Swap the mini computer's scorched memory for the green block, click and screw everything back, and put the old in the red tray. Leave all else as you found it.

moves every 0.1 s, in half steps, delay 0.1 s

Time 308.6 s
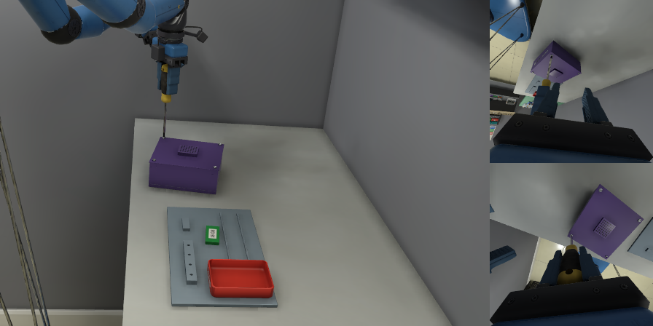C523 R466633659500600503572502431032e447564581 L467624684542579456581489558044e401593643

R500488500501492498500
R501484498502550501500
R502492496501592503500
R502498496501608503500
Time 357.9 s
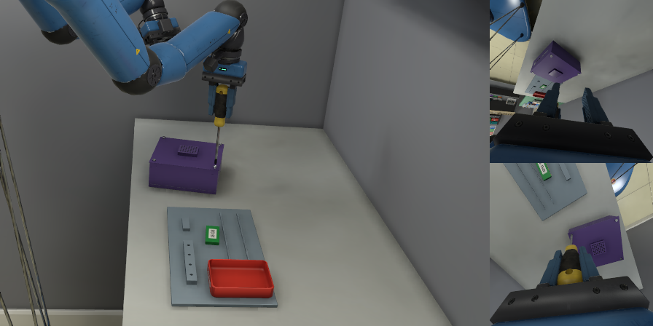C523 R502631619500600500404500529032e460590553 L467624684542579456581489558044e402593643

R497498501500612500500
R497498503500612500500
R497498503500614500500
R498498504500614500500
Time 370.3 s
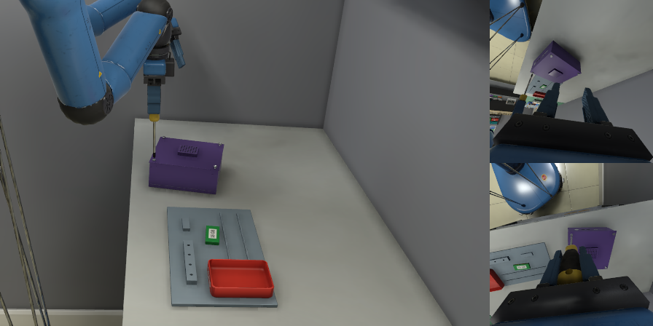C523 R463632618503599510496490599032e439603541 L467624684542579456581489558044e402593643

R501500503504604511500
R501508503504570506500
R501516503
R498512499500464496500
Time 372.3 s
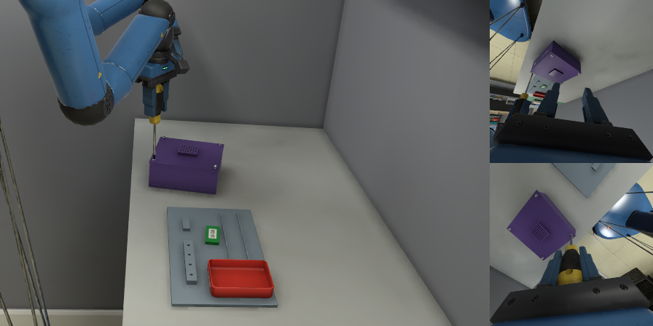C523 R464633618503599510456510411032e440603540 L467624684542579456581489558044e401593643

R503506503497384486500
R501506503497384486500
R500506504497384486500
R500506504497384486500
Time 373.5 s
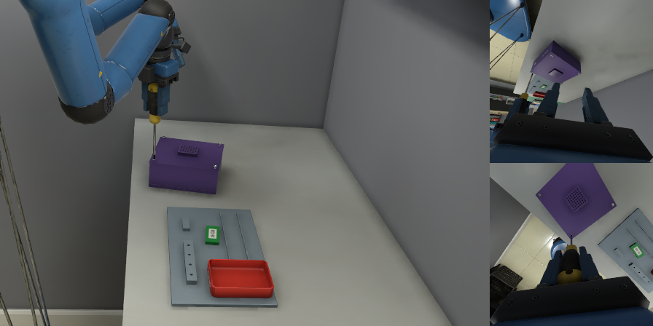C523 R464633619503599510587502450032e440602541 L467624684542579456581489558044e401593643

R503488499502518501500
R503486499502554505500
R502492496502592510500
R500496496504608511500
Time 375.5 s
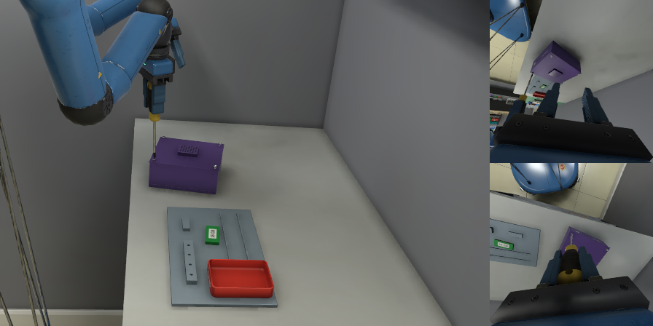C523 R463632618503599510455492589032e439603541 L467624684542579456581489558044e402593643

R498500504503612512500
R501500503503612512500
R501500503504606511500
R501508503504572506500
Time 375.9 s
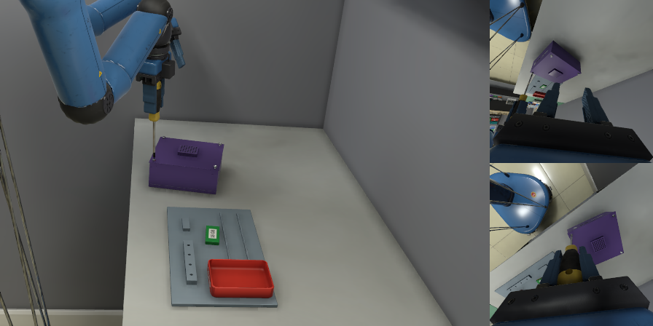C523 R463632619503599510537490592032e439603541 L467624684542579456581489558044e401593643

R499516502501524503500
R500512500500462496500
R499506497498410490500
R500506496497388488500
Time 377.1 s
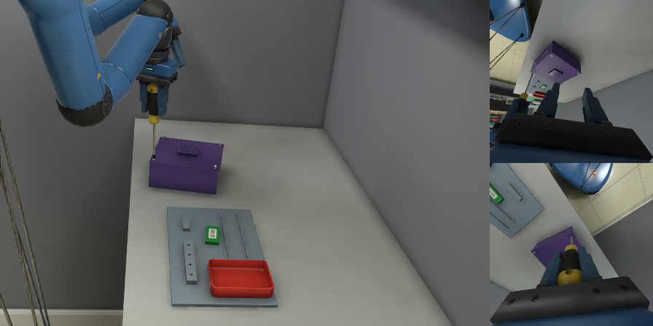C523 R463633617503599511402501520032e439603540 L467624684542579456581489558044e401593643

R506506501495382487500
R506506501495382487500
R504506502497384486500
R504506502497384486500
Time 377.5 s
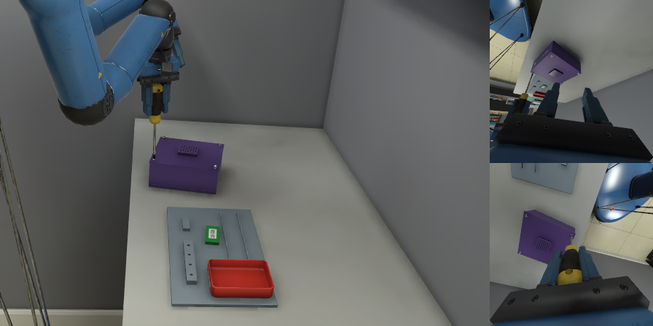C523 R464633618502599510422508438032e440603540 L467624684542579456581489558044e401593643

R504506502497384486500
R503506503497384486500
R502506505496384485500
R502506505496382485500
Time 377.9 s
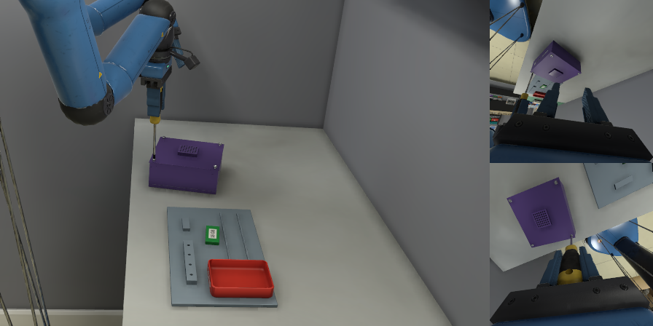C523 R464633618503599510497510401032e440603541 L467624684542579456581489558044e401593643

R503506503497382488500
R501506503497384488500
R499504502498392488500
R500496500500438491500
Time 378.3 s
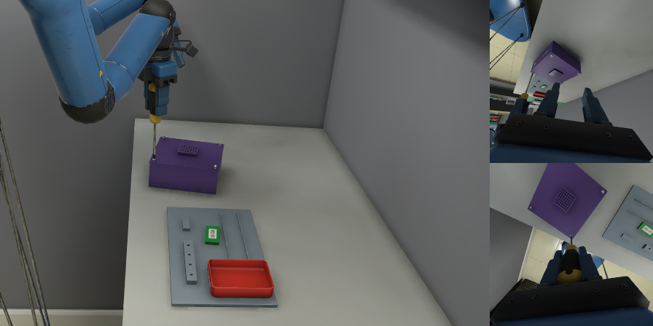C523 R464633619503599510575504434032e440602542 L467624684542579456581489558044e401593643

R500488500501492498500
R503486499503548503500
R502490496503590508500
R500496496503608512500
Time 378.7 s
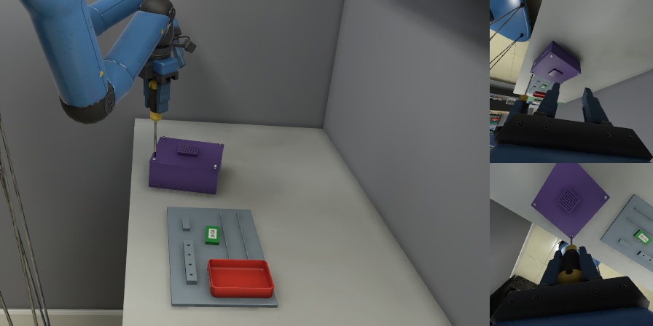C523 R464631619504599511568505427032e440602542 L467624684542579456581489558044e402593643

R502498496503612512500
R502500496503612512500
R499500497504612511500
R497500497504612511500
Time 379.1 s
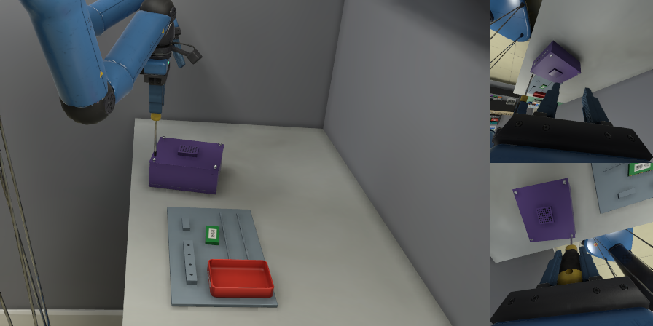C523 R464631618503599510490511401032e440602541 L467624684542579456581489558044e402593643

R497500497503612512500
R497500497503612512500
R497500497503612512500
R497500497503612512500
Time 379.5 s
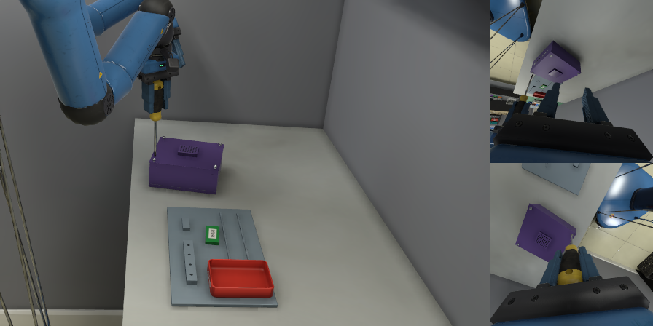C523 R464631617503599510418509443032e440603541 L467624684542579456581489558044e402593643

R496500498503612512500
R496500500503612512500
R496498500504612511500
R497498501504612511500
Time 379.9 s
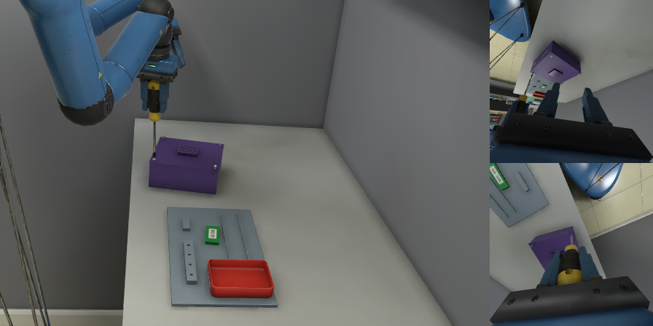C523 R463632617503599510403500524032e439603540 L467624684542579456581489558044e401593643

R497500501503612512500
R497500501503612512500
R499498502503612512500
R498498504504612511500
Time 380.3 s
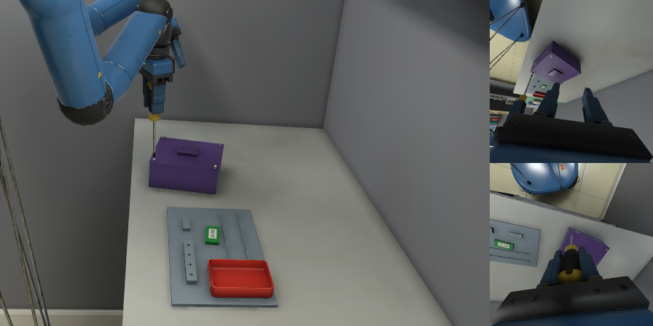C523 R463632618503599510455492589032e439603541 L467624684542579456581489558044e401593643

R498500504504612511500
R499500502504612511500
R501498503504604511500
R501498503503564508500
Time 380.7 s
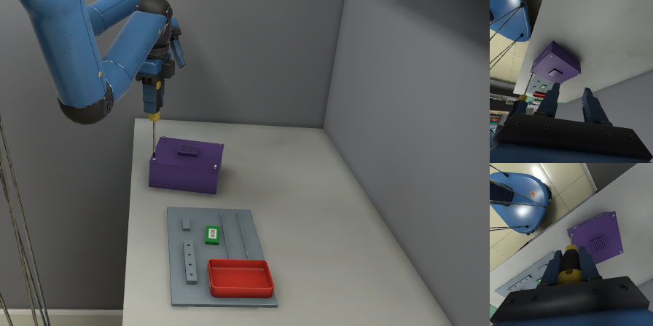C523 R463632618504599510537489592032e439603541 L467624684542579456581489558044e402593643

R500498500501524503500
hold
hold
R500510500500504500500
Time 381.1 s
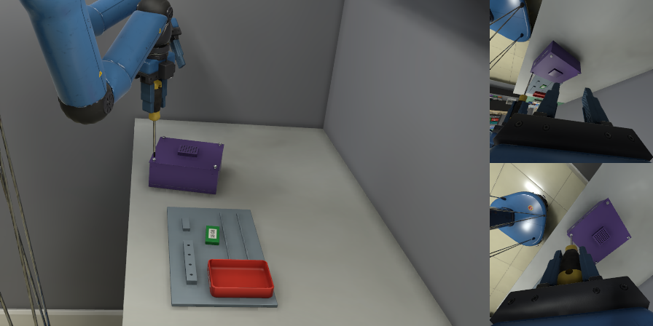C523 R463631619503599510554490583032e439603541 L467624684542579456581489558044e401593643

R499518502500502500500
R500512500500460496500
R499506497498412490500
R501506498496390489500
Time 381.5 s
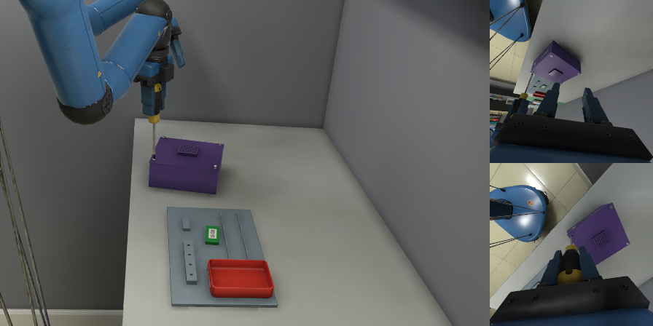C523 R462633619504599510537489592032e439603541 L467624684542579456581489558044e402593643

R502506496496384489500
R502506496496384489500
R502506496497384488500
R502506496495384487500
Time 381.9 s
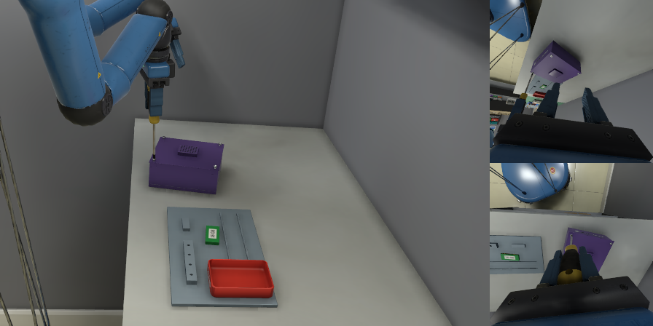C523 R463633618503599510453492588032e439603540 L467624684542579456581489558044e401593643

R503506497495384487500
R505506498495384487500
R505506498495384487500
R505506498495384487500
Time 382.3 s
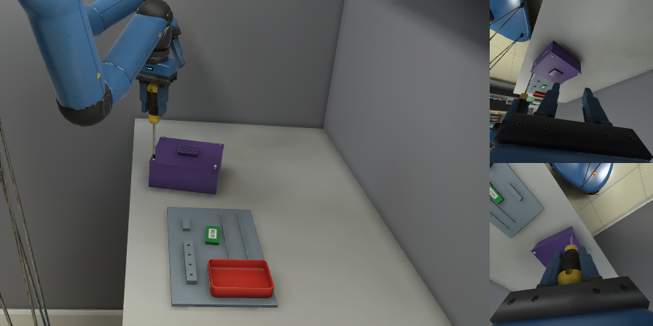C523 R463633618503599511402501520032e439603540 L467624684542579456581489558044e401593643

R506506501495384487500
R506506501495384487500
R506506501497384488500
R504506502497384486500
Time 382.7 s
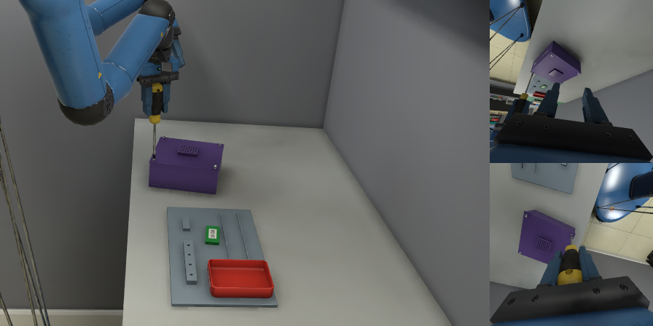C523 R464633618502599510422508438032e439603540 L467624684542579456581489558044e401593643

R503506503496384485500
R503506503496384485500
R503506503497384488500
R503506503497384488500
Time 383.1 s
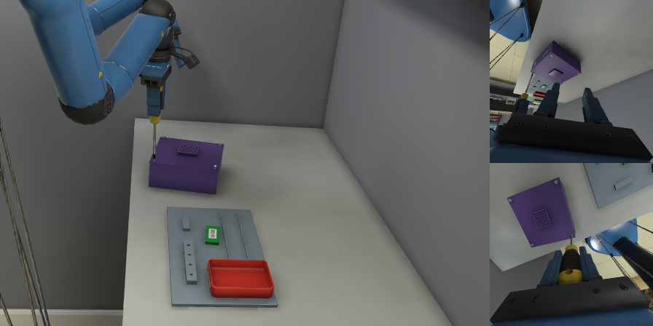C523 R464633618503599510498510401032e440603541 L467624684542579456581489558044e401593643

R501506503497384486500
R498506504497384486500
R498504504497394488500
R502496501499438493500
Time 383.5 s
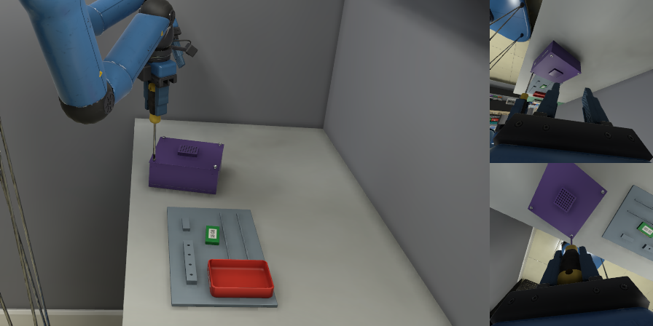C523 R464633619503599510575504434032e440602542 L467624684542579456581489558044e402593643

R503486499501492498500
R503486499503546503500
R501492498503584508500
R500496496504598511500
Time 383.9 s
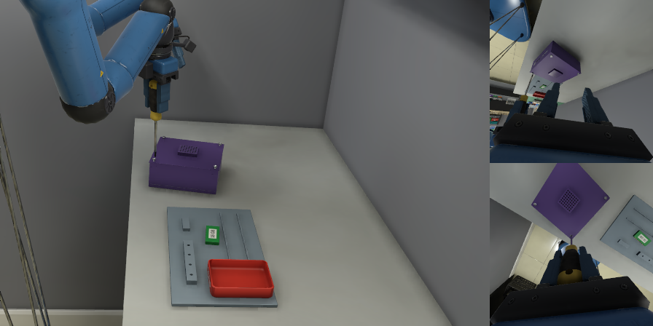C523 R464631619503599510569505428032e440602542 L468624684542579456581489558044e402593643

R500498496504602511500
R500500496502602510500
R499500497502602510500
R499500497504602511500
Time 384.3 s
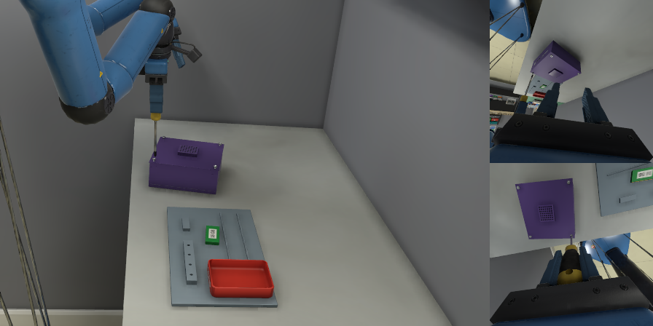C523 R464631618504599510499510401032e440602541 L467624684542579456581489558044e402593643

R499502497504596511500
R501510498501566507500
R500518500
R500514500499470497500
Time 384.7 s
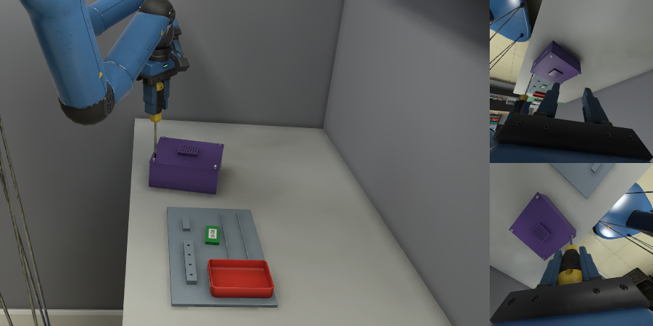C523 R464632618503599510444510418032e440603541 L467624684542579456581489558044e402593643

R501512503499424493500
R500512504497406492500
R500512504495404491500
R500512504497402492500
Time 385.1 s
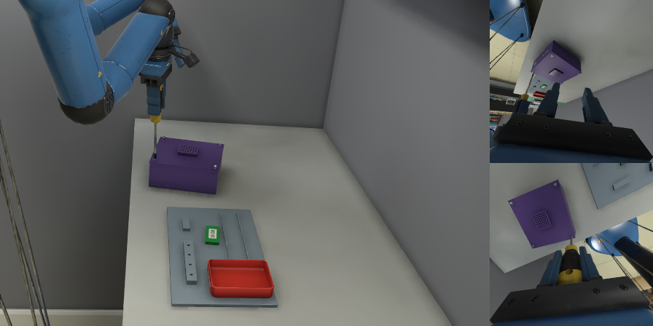C523 R464632618504599510494510401032e440602541 L467624683542579456581489558044e401593643

R500512504497400492500
R498512504498400490500
R498512504500408491500
R498512504500442496500
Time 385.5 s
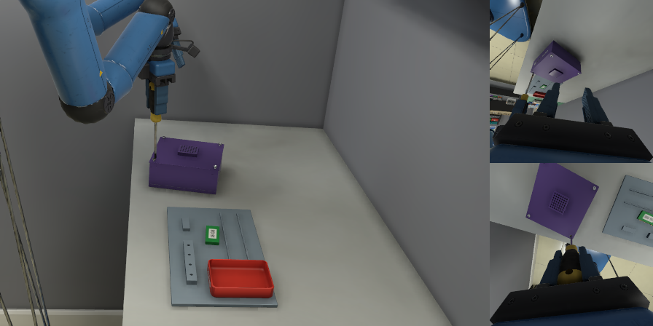C523 R464632619504599510562505422032e440602542 L467624684542579456581489558044e401593643

hold
hold
hold
R499498502
R498484499501506503500
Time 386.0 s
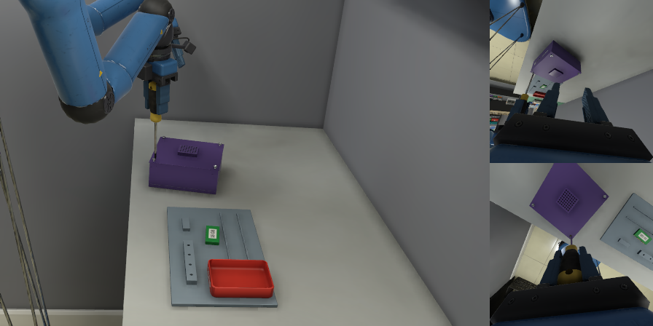C523 R464632619504599510574504433032e440602542 L467624684542579456581489558044e402593643

R501476498502546505500
R502476496502590510500
R501486494503612512500
R499494493504616511500
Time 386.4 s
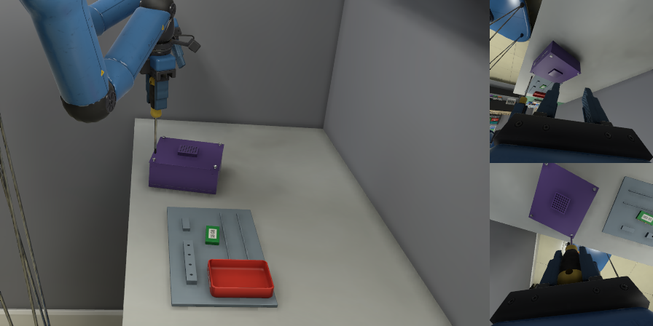C523 R464629619503599510546508412032e440602542 L467624684542579456581489558044e402593643

R498500495504616511500
R499500497503614512500
R499500497503614512500
R499500497503616512500
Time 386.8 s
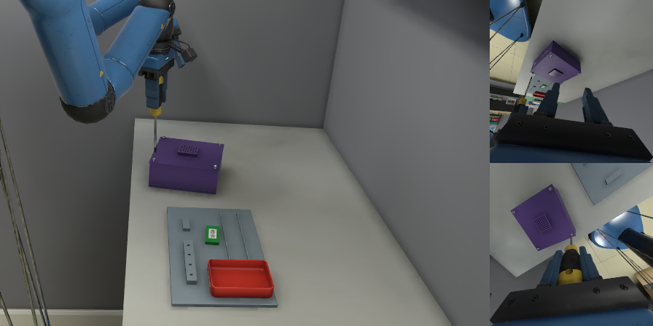C523 R464628617503599510461511409032e440602542 L467624684542579456581489558044e402593643

R497500497503616512500
R494498498503616512500
R494498498504616511500
R496500498504616511500
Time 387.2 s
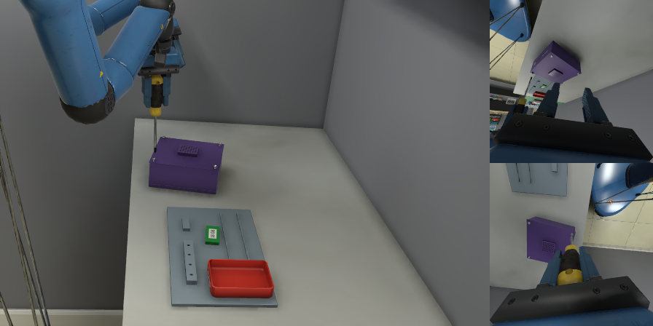C523 R464628617503599510404506472032e440602541 L467624684542579456581489558044e402593643

R497500501503616512500
R497500501505616513500
R497498501505614513500
R497498503503616512500
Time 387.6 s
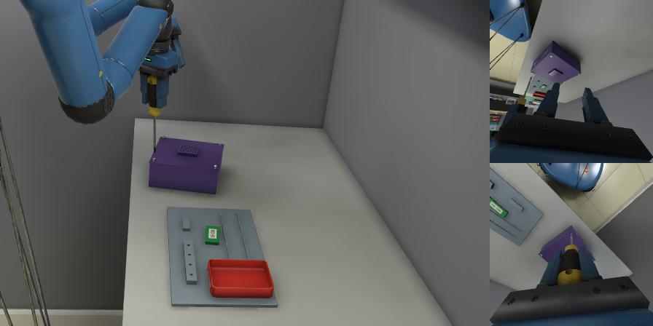C523 R463628617503599510418497557032e439603541 L467624684542579456581489558044e401593643

R498498504503616512500
R499500502504616511500
R499498502504616511500
R499498502503616512500
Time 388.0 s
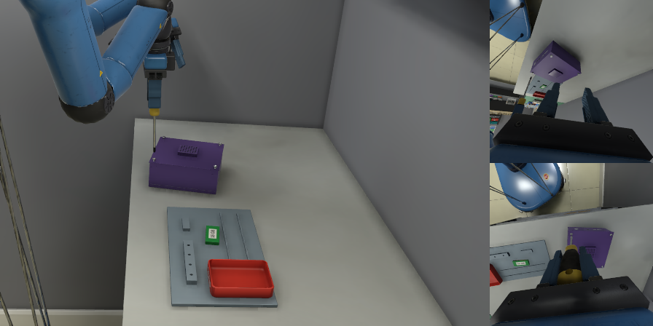C523 R463628618503599510491490599032e439602542 L467624684542579456581489558044e402593643

R501498503503614512500
R503500503504606511500
R501498503504568506500
R500498500
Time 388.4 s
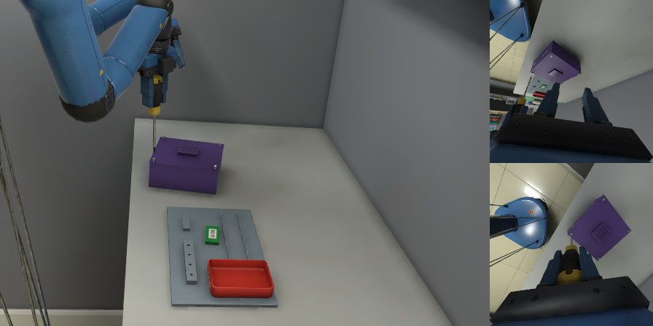C523 R463628618503599510569491571032e440602542 L467624684542579456581489558044e401593643

R499498497500504500500
hold
R500500500
hold
